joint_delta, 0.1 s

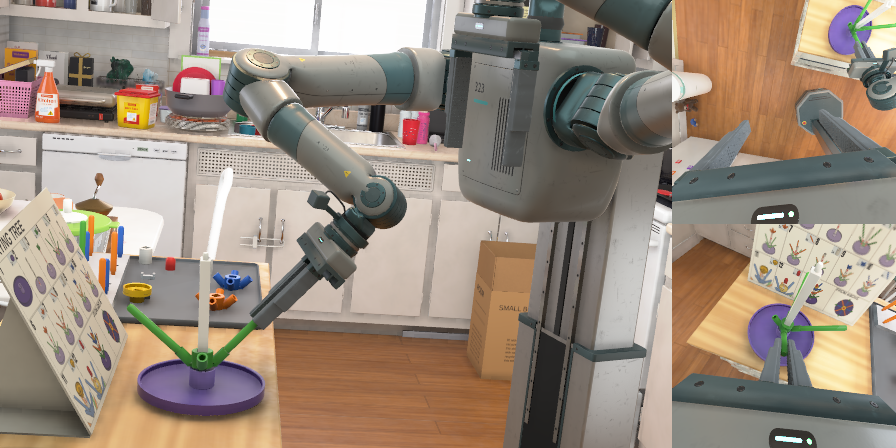R joints 90 -3 -117 112 50 -96 128, 555 51 1015, 64 -18 -75, -13 -98 12, 11. L joints 122 70 -87 124 119 -111 60, 402 381 1343, 0 0 -100, 0 -100 0, 128. Torso joints 859. Camera 1136 1488 1519, -43 -88 -22, -90 42 9

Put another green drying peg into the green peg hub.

R500500500499501501499517
